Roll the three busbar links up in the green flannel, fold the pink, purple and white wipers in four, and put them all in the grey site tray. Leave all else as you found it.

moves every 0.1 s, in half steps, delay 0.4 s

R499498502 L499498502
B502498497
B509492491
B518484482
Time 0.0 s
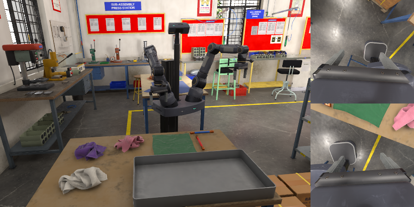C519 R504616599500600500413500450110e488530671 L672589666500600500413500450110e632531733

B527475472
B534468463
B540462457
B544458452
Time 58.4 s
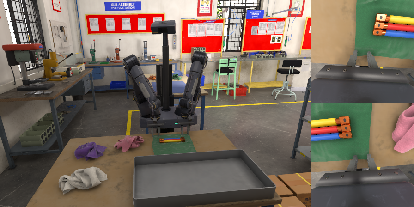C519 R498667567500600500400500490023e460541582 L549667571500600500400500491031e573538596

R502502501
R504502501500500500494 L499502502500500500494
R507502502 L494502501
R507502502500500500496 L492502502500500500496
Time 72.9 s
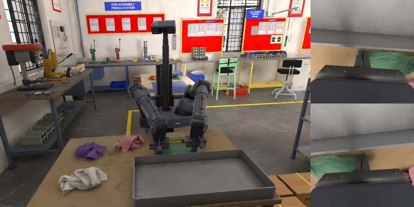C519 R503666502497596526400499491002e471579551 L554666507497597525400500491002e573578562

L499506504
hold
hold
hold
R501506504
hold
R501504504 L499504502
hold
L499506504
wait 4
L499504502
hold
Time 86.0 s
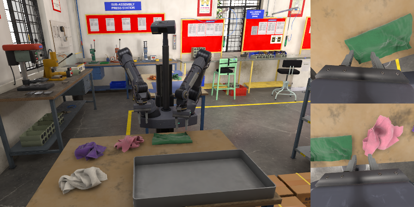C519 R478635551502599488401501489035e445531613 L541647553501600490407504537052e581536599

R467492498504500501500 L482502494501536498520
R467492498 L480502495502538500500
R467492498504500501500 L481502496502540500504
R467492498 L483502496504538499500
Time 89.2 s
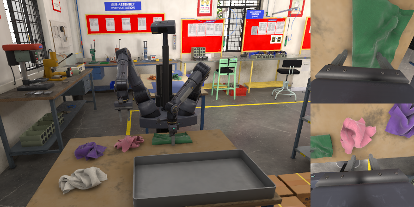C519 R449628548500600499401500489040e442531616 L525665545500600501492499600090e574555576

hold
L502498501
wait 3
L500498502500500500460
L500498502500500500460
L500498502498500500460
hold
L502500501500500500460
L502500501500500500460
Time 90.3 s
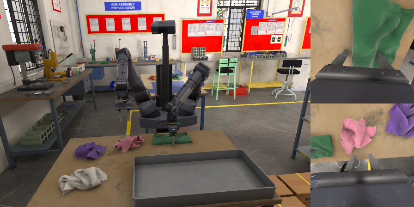C519 R449628548500600499401500489040e442531616 L525666545500600501492499600090e574555575

L500500502500500500490
L501502504500500500490
L501506506502500500490
L503504503502500500490
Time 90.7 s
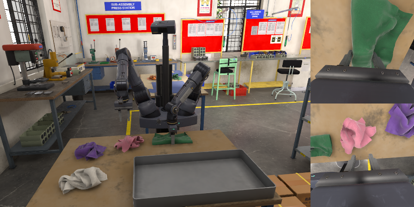C519 R449628548500600499401500489040e442531616 L525666545500600500492500600059e574555576

hold
hold
hold
hold
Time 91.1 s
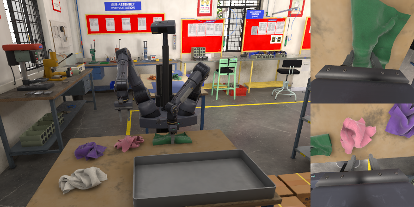C519 R449628548500600499401500489040e442531616 L525666545500600500492500600047e574555576

hold
L503496503
L503490503
L505484503
L504476501
L505474503
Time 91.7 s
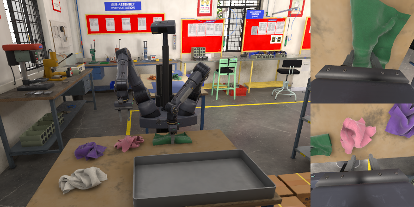C519 R449628548500600499401500489040e442531616 L525666545500600501492499600047e574555576

L502478501
hold
L500488500
hold
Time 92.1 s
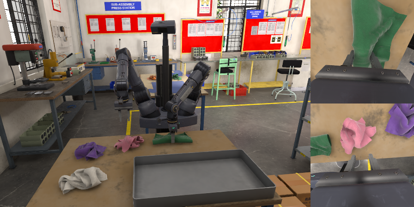C519 R449628547500600500401500489040e442531616 L525663545500600501492499600047e575553577

hold
hold
L506486501
L513476501498496500500
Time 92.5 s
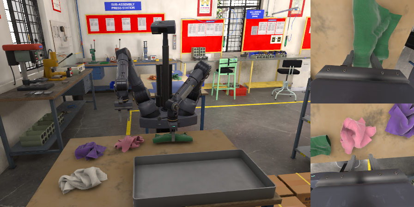C519 R449628548500600499401500489040e442531616 L525661545500600501491499600047e576552578

L518462500498490500500
L524458498500488500500
L530458497500486500500
L533464498500484500500
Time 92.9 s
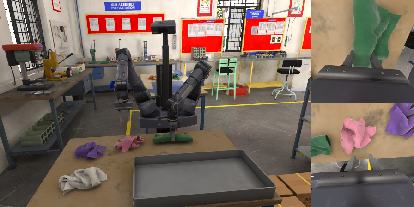C519 R449628548500600499401500489040e442531616 L526660545500600501492499600047e576552578

L535474500500484500500
L537480499500482498500
L541486498499480496500
L543486498499478494500
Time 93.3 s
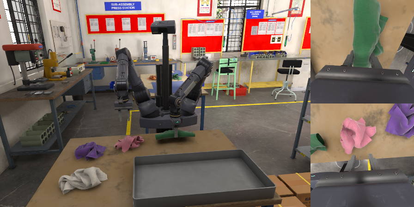C519 R449628548500600499401500489040e442531616 L530653544500600500484500599046e580548583

L549488498498474492500
L551488498498472492500
L555490499498472490500
L559490498497472488500
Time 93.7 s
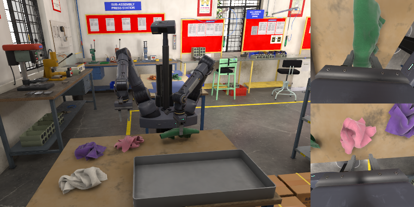C519 R449628548500600499401500489040e442531616 L537649544501600500471500596046e584545587

L562490499497470486500
L559488498497470486500
L560490500497468486500
L560492500497468486500
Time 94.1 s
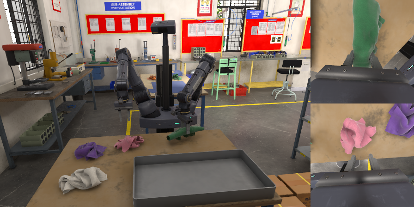C519 R449628548500600499401500489040e442531616 L548648543507600499454504589046e586543590

L560492500496470484500e505498505
L558492500496470484500
L556492501494470485500
L556494501494472485500
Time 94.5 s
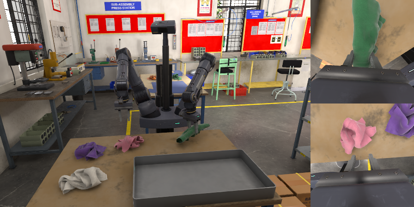C519 R449628548500600499401500489040e442531616 L560647542516599500436511576046e587541593

L550494502496476484500
L548494503496476484500
L544494502496478484500
L542496502494480485500
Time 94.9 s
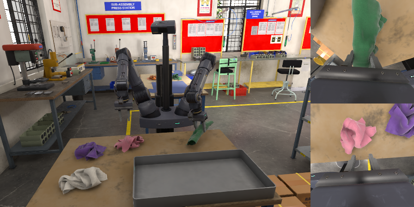C519 R449628548500600499401500489040e442531616 L571646542525597502424519562046e587540594

L540496503494482483500
L538496505493482481500
L540496505490482478500
L538496505490482476500
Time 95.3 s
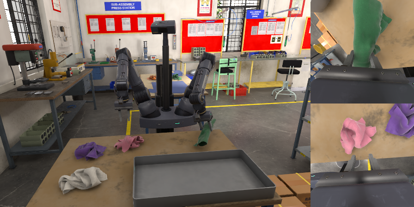C519 R449628548500600499401500489040e442531616 L582646542536593504416530545046e586540594

L540496505490482474500
L538496503490482474500
L538498505487482472500
L534498506487482472500
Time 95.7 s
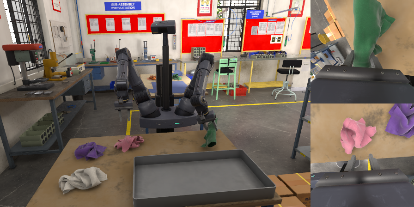C519 R449628548500600499401500489040e442531616 L590646542547588505416543532046e584540593

L532498505488484474500
L532496503488486476500
L530496503490486478500
L526496504490486478500
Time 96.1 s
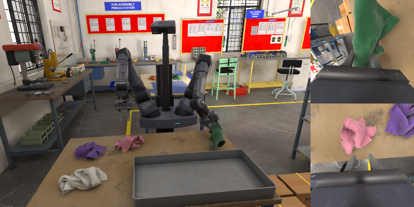C519 R449628548500600499401500489040e442531616 L599646543562578505422561517046e578542590

L521496503491490482500
L517496504494492485500
L514496505495494489500
L507498502498496492500
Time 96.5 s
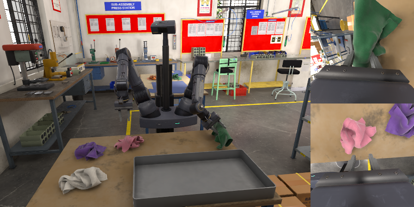C519 R449628548500600499401500489040e442531616 L605646543574567507433574503046e573545586

L502498501499498496500
hold
L500496502
hold
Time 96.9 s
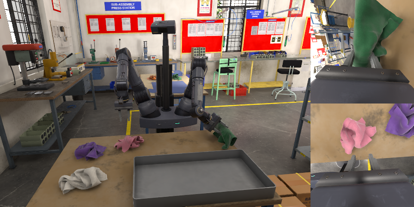C519 R449628548500600499401500489040e442531616 L609646543580559509441581495045e570547583

L500496502500500498500
L500498502501500494500
L500502502502500491500
L500508502503500485500
L501510504502500481500
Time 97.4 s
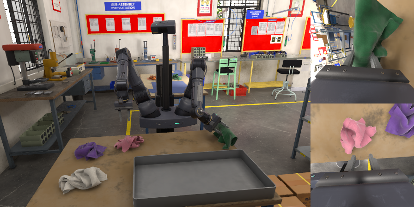C519 R449628548500600499401500489040e442531616 L609646543581558509443582494045e569548582

L501514504501502479500
L502514501502502481500
L500514502501500487500
L499514502501498494500
